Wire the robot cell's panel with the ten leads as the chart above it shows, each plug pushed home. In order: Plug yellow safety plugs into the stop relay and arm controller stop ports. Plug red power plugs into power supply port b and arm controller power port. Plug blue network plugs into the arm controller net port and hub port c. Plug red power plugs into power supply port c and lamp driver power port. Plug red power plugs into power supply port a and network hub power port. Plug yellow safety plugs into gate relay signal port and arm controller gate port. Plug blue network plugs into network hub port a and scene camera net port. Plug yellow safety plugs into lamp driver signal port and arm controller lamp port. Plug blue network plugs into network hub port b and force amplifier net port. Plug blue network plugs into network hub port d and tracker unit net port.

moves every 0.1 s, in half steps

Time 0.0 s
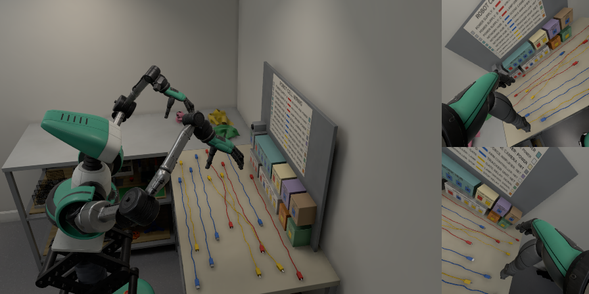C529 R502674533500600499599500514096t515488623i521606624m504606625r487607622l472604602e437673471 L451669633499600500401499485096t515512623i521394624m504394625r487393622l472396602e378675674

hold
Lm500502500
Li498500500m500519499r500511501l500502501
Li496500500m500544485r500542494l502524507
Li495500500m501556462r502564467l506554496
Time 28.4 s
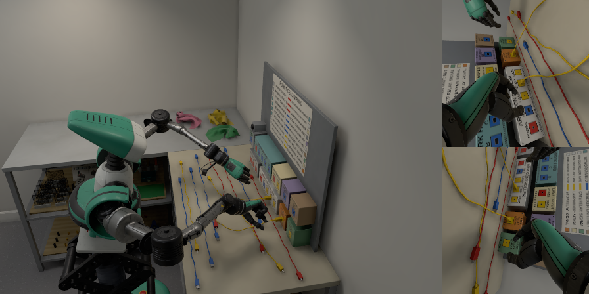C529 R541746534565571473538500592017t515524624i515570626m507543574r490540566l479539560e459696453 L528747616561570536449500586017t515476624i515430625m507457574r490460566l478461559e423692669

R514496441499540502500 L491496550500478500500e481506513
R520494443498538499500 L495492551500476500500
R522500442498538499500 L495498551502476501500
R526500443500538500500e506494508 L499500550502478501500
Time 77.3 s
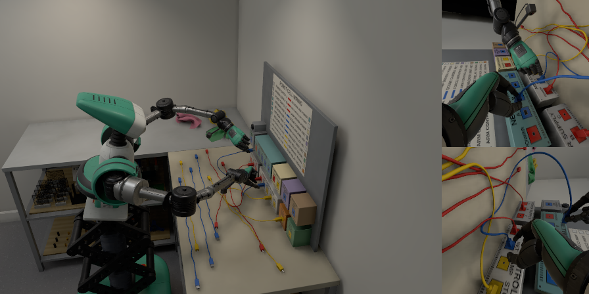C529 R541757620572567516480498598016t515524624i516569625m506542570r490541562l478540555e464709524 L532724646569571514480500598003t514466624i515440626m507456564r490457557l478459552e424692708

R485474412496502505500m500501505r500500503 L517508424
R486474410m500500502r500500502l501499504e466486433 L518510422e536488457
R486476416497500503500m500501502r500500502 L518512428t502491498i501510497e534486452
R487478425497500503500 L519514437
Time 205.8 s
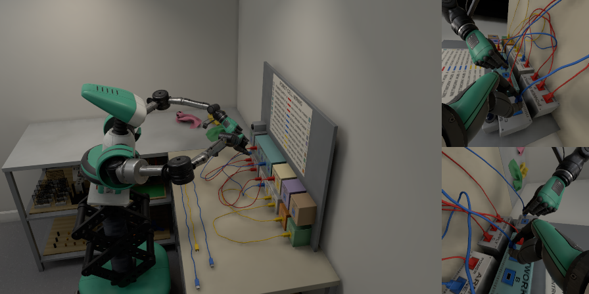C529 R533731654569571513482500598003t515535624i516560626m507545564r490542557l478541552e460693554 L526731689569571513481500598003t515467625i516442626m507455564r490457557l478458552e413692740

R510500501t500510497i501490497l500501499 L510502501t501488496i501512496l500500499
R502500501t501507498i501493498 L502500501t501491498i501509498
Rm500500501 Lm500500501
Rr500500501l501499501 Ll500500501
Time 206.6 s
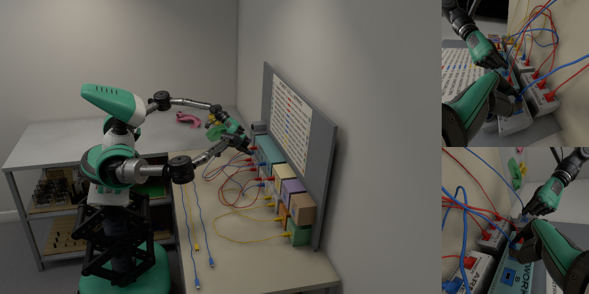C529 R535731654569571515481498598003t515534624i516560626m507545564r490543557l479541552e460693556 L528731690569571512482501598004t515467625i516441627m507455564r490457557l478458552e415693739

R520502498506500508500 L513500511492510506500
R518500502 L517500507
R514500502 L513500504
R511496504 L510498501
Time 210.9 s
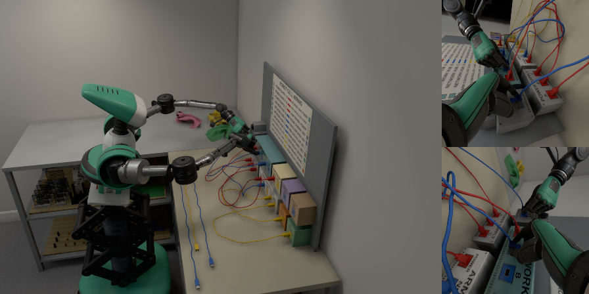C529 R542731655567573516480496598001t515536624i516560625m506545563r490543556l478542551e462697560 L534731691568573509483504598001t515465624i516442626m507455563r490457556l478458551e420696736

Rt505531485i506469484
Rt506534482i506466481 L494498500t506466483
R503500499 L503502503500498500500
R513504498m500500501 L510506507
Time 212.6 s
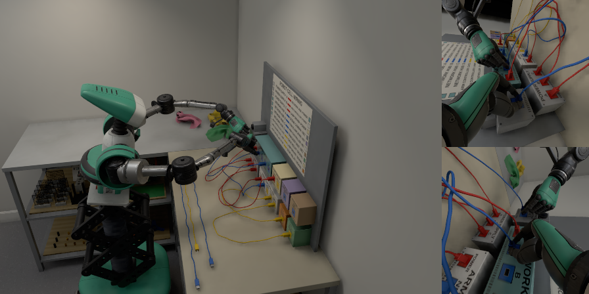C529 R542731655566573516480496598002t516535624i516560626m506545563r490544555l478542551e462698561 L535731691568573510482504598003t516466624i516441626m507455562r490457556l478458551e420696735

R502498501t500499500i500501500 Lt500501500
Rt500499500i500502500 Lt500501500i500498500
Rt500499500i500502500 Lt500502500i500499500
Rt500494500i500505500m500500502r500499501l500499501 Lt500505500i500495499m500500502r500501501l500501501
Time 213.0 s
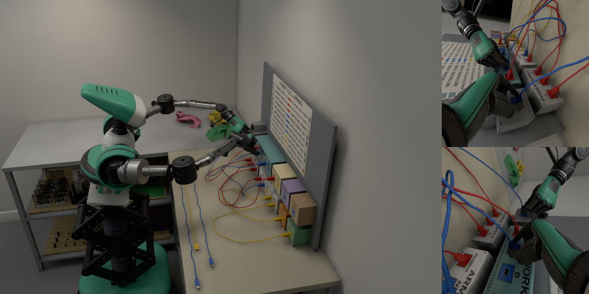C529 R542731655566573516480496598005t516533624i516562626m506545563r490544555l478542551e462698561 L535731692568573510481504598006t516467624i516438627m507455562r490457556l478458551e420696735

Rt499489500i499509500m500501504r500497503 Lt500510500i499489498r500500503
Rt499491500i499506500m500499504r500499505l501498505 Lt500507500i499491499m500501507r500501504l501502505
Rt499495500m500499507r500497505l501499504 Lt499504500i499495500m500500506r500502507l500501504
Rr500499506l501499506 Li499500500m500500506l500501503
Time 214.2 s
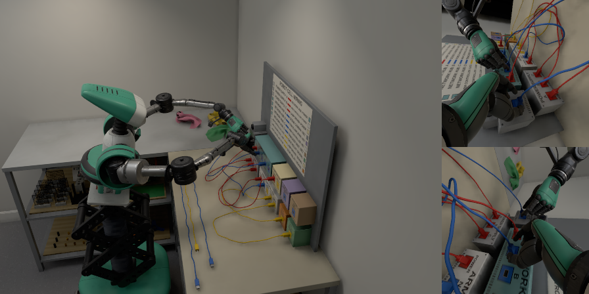C529 R538729655566573516480496598018t515524624i515570626m506544574r490540566l479539560e461696559 L530729691567573510481504598017t515476624i515430625m506457574r490460566l479461559e418695737

R417470484e476462442 L419468485
R403470482e469458438 L405468481
R409472482e471464447 L409472482
R427472485 L427472485
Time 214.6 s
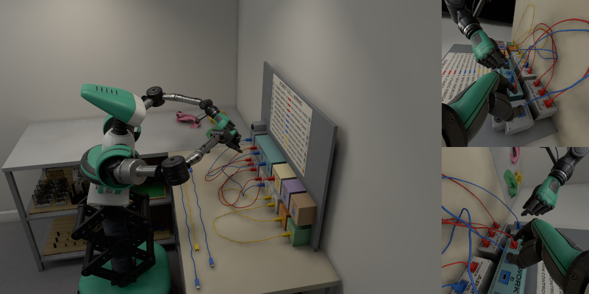C529 R520723651567572517480496598018t515524624i515570626m506544574r490540566l479539560e456688546 L512723687568573510481504598017t515476624i515430625m506457574r490460566l479461559e405688745

R452484491 L455484490
R478492497 L480492496
hold
R500500500 L500498500
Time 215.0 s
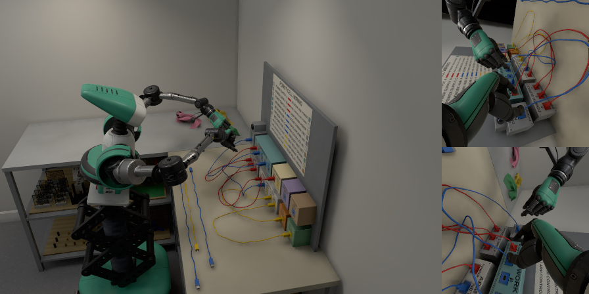C529 R515721650567573516480496598018t515524624i515570626m506544574r490540566l479539560e453687543 L508722686567573510481504598017t515476624i515430625m506457574r490460566l479461559e400688747

hold
L498498499
hold
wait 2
R500500500
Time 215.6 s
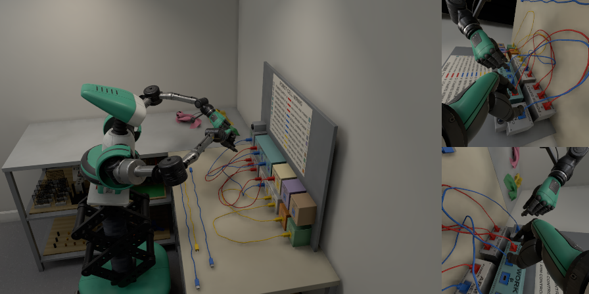C529 R515722650566573516480496598018t515524624i515570626m506544574r490540566l479539560e453687543 L508721686567573510481504598017t515476624i515430625m506457574r490460566l479461559e400688747

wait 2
B499499500
B495494500
B489487500
B483480500
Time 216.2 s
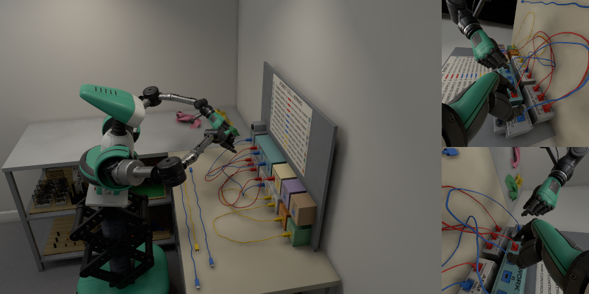C529 R513722647566573516480497598018t515524624i515570626m506544574r490540566l479539560e452687540 L506722683567574509481504598017t515476624i515430625m506457574r490460566l479461559e399688744

B478474500
B473469500
B469465500
B467461501
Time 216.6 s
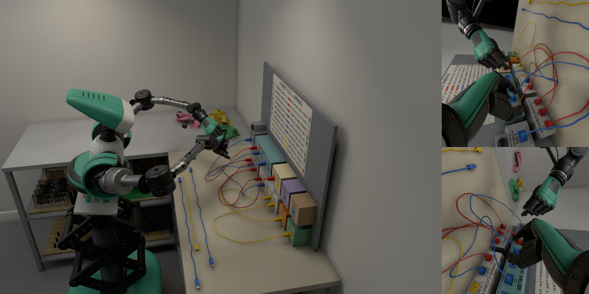C529 R504722631566573516480496598018t515524624i515570626m506544574r490540566l479539560e444687526 L497722667567573510481504598017t515476624i515430625m506457574r490460566l479461559e391688730

B465458501
B463456500
B462456500
B463457500
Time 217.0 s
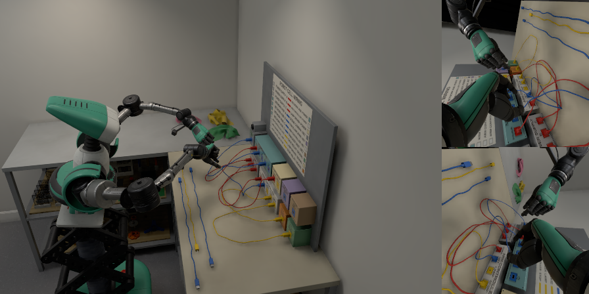C529 R493722610566573517480496598018t515524624i515570626m506544574r490540566l479539560e433687505 L486721646567573510481504598017t515476624i515430625m506457574r490460566l479461559e379688709

B465460500
B468463500
B472467500
B476472500
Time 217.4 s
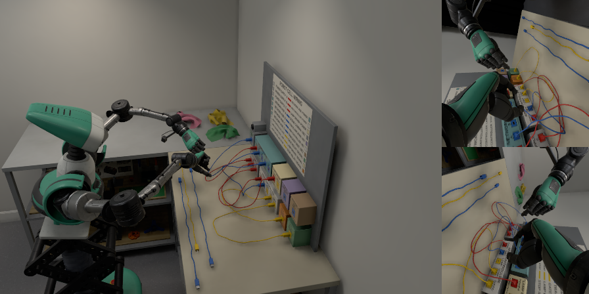C529 R483721592566573517480496598018t515524624i515570626m506544574r490540566l479539560e423687487 L476721629567573510481504598017t515476624i515430625m506457574r490460566l479461559e369688691

B481478500
B486484500
B493491500
hold
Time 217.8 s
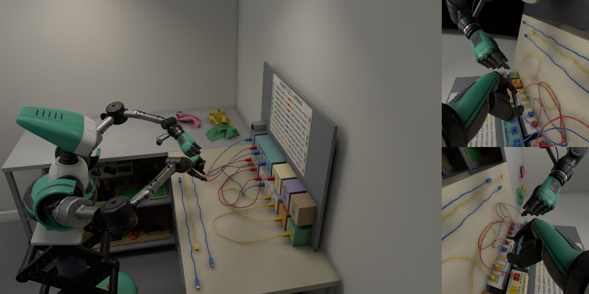C529 R479721585567573517480496598018t515524624i515570626m506544574r490540566l479539560e418687479 L472721622567573510481504598017t515476624i515430625m506457574r490460566l479461559e365688683

hold
hold
hold
hold
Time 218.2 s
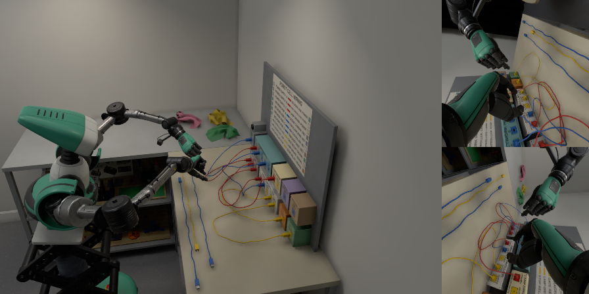C529 R480721586566573516480496598018t515524624i515570626m506544574r490540566l479539560e418687479 L472721623567573510481504598017t515476624i515430625m506457574r490460566l479461559e365688683

hold
hold
hold
R499500497500502500500 L499500504500498500500
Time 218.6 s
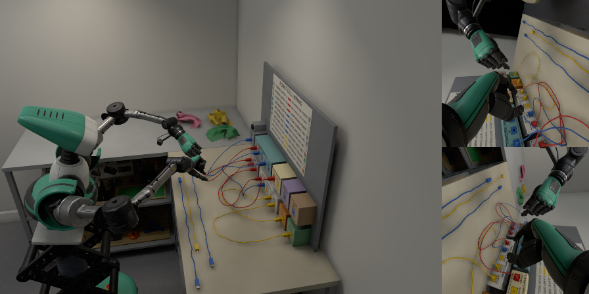C529 R480722586566573516480496598018t515524624i515570626m506544574r490540566l479539560e418687479 L473722623567573510481504598017t515476624i515430625m506457574r490460566l479461559e365688683

R498500493500506500500 L496498507500494500500
R495502482500514500500 L488498519500486500500
R493504470500522500500 L483500534500478500500
R492508460498530499500 L477504547502470501500
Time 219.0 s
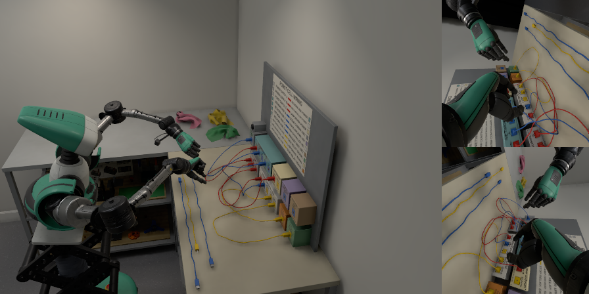C529 R479723581568573508492496600018t515524624i515570626m506544574r490540566l479539560e417685477 L470722628566573518469504595017t515476624i515430625m506457574r490460566l479461559e361687685

R491510455498536499500 L472504554502464501500
R492512453498540499500 L471504558502460501500e456492513
R492514451498540499500 L473508561502460501500e460498513
R492516451497540501500 L473510561502460501500e465504512
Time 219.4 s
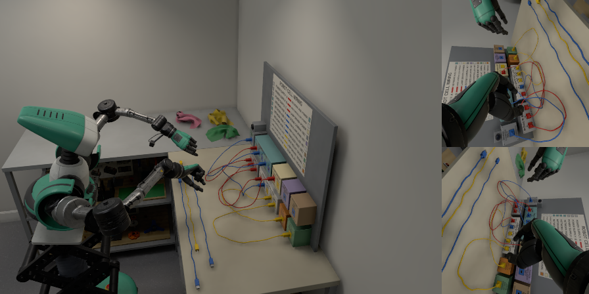C529 R478725570568573488520498598018t515524624i515570626m506544574r490540566l479539560e414684473 L464723642558573536444503583017t515476624i515430625m506457574r490460566l479461559e353686688

R492516451499540502500 L473510561502460501500
R492520453498540499500 L473512559502460501500
R494522454498540499500 L475514559502460501500
R494522454497540501500e501494504 L475518559502460501500
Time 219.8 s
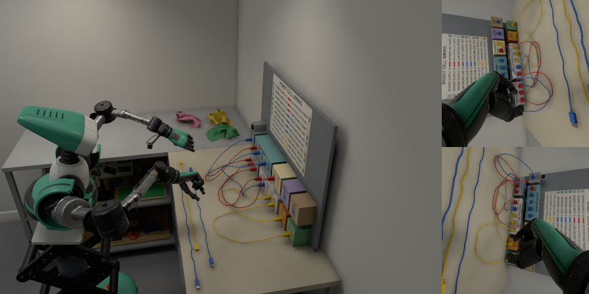C529 R476730560562573469547498588018t515524624i515570626m506544574r490540566l479539560e413685471 L458726655545573552423502564017t515476624i515430625m506457574r490460566l479461559e347689690

R494524454497540501500 L475520559501460503500
R495524456498540499500 L476520557501462503500
R495528456497540501500 L476524557502462501500
R495530456497540501500 L476528555502460501500e497506501
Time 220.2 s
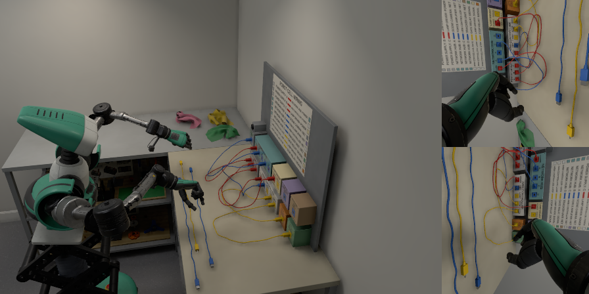C529 R475735550550573453570499572018t515524624i515570626m506544574r490540566l479539560e414685473 L452731667529573563409501540017t515476624i515430625m506457574r490460566l479461559e344692691

R496532459497540501500 L476530555502460501500e502508501
R496534461496540499500 L479532554504460501500e506510502
R497536461496540499500 L479538552502460501500e510514501
R497540463497538501500 L482542551502460501500e515506498
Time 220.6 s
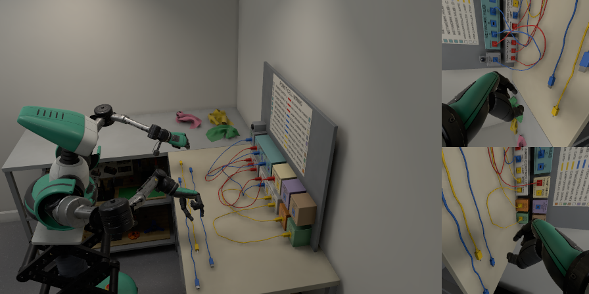C529 R473742541535571439587499549018t515524624i515570626m506544574r490540566l479539560e416686476 L447738679509572569401501512017t515476624i515430625m506457574r490460566l479461559e345694691

R498546466497538501500 L482548549502462501500
R499550468498538499500 L484554545502462501500
R499554470498536499500e518518529 L483564541501464503500e528518498
R498560474497530501500e516520522 L487572536501472503500
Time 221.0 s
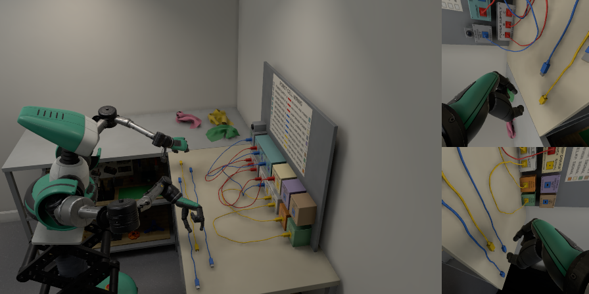C529 R473753534517571432597500524018t515524624i515570626m506544574r490540566l479539560e420690481 L443750688490571569401500486017t515476624i515430625m506457574r490460566l479461559e349696691

R498562480497522501500e515524519 L489576528502480501500
R498556487500512500500e510524509 L491568520502488501500
R499544491 L494556513
R500528494 L496536505
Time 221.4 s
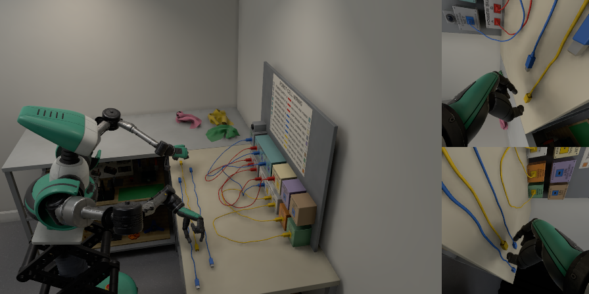C529 R472764531512571430599500517018t515524624i515570626m506544574r490540566l479539560e422695484 L441764692484571569402499479017t515476624i515430625m506457574r490460566l479461559e352699690

R499514497 L497518501e502514501
R500504500 L500504500
hold
hold
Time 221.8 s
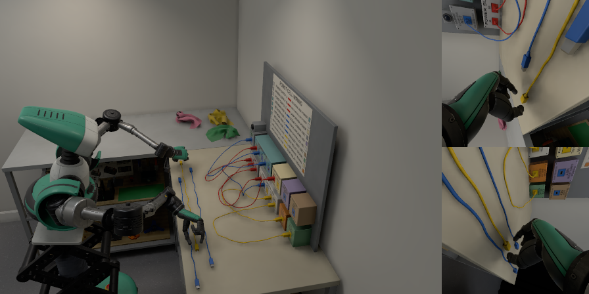C529 R472765531512571430599500517018t515524624i515570626m506544574r490540566l479539560e423696484 L441765692485571569402499479017t515476624i515430625m506457574r490460566l479461559e352701691

hold
hold
hold
R498500499
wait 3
R501504498500498500500t500501500i500498499 L500504500501502498500
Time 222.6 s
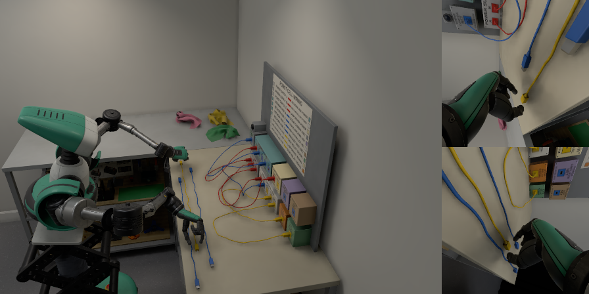C529 R472765531512571430599500517018t515524624i515570626m506544574r490540566l479539560e423696484 L441765692485571569402499479017t515476624i515430625m506457574r490460566l479461559e352701691

R503510497500496500500t501509498i502489497m500500499r500500499l500500499 L500508500
R505514497500496500500t500502500i500496500m500500501r499500500l501500500 L500510500500502500500
R509516499t500505499i500496499m499500500r499500500 L500508500500502500500
R514514502500498500500t501516495i502486495m500500498r500500498l500500498 L500506500
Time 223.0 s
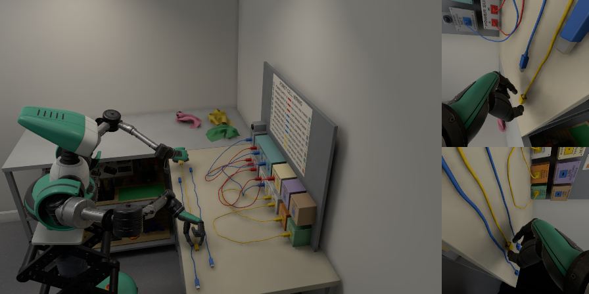C529 R473768530514571431598500519011t515528624i516564625m506543574r490540566l479539559e423697483 L441767692486571569402500481017t515476624i515430625m506457574r490460566l479461559e352702691

R516510503t500500501i500499500m500500501r501500500l500500501 L500508500
R510508501t501509498i501491498m500500499r500500499l500500499 L500512500
R504510501t502514495i502486495m500500497r500500497l501500497 L498518499
Rt501511496i501490496m500500497r500500497l501500497 L500514500
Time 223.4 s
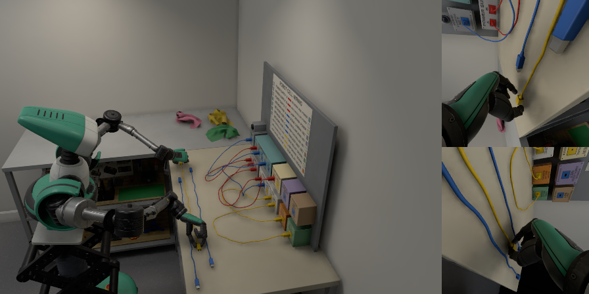C529 R475770531514571431598500520003t515533623i516558623m506543572r490540564l479539558e423698484 L441769692487571569402500481017t515476624i515430625m506457574r490460566l479461559e353702690

R500506500t502508498i501493498m500500497r500500497 L500508500
Rt501505500i500497500m500500497r500500497l501500498 L500504500
Rt502502500i500499500l500500498 L500504500
Rt502501500i500500501m500500497r500501497l500500498
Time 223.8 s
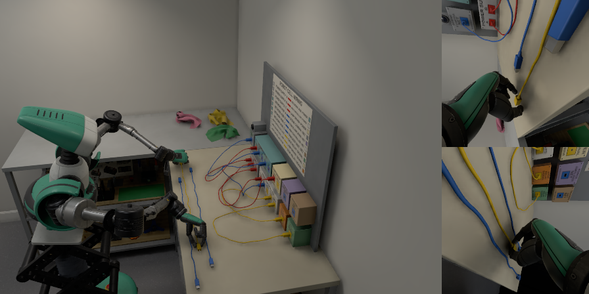C529 R475770531514571431598500520004t514532624i516559624m506544568r490540560l479539555e423699485 L441770692487571569402501481017t514476624i515430625m506457574r490460566l479461559e353702690

Rt502500500i500501501m500500497r500501499l500501499 Lt502500500
R501504498t501499500i499502501m500500499r500502500e499494502 Lt502500501
R500502494500494500500i500503500m500500501r500501502l500501501 L499502502
R499500489500488500500t501499500m500500503l500500502 L501500503i500501500
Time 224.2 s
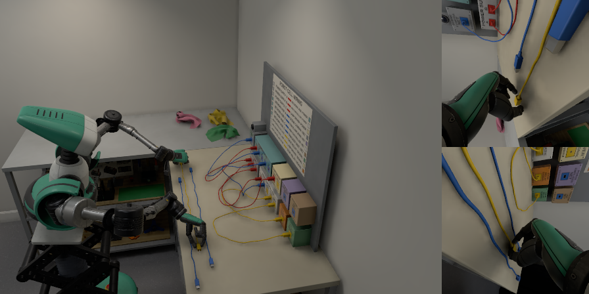C529 R476770531516571431597499523006t515531624i516560624m506544567r490541560l479540554e423697484 L441770692487571569402500481017t514476625i515430625m506457574r490460566l479461559e353702690

R499500489t500501500i500501500m500500503r500499503 L499500502t503501500
Rt500499501i499504501m500500503l500499502
Rt500498501
Rm500500502r500500502l500500502 L500500500
